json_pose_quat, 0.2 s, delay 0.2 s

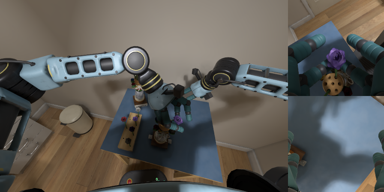R 452 -270 221, 30 8 -95, 26 -97 0, 112, tips 18 -65 131, 19 65 131, -19 64 131, -19 -65 131. L 266 -129 342, -50 -56 -66, -65 74 -14, 27, tips 19 22 131, 19 -22 131, -19 -8 128, -19 9 128. Base. Camera 129 -8 648, 63 -5 -78, -7 -100 0
{"right": {"position": [0.452, -0.270, 0.221], "rotation": [0.019, -0.979, -0.130, -0.154], "gripper": 0.112, "thumb": [0.018, -0.065, 0.131], "index": [0.019, 0.065, 0.131], "middle": [-0.019, 0.064, 0.131], "ring": [-0.019, -0.065, 0.131]}, "left": {"position": [0.266, -0.129, 0.342], "rotation": [0.356, 0.295, -0.863, 0.202], "gripper": 0.027, "thumb": [0.019, 0.022, 0.131], "index": [0.019, -0.022, 0.131], "middle": [-0.019, -0.008, 0.128], "ring": [-0.019, 0.009, 0.128]}, "base": [0.000, 0.000, 0.000]}

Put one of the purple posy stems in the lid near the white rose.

{"right": {"middle": [-0.019, 0.065, 0.131]}, "left": {"position": [0.271, -0.130, 0.328], "rotation": [0.353, 0.301, -0.864, 0.197], "index": [0.019, -0.021, 0.131], "middle": [-0.019, -0.004, 0.126], "ring": [-0.019, 0.005, 0.126]}}
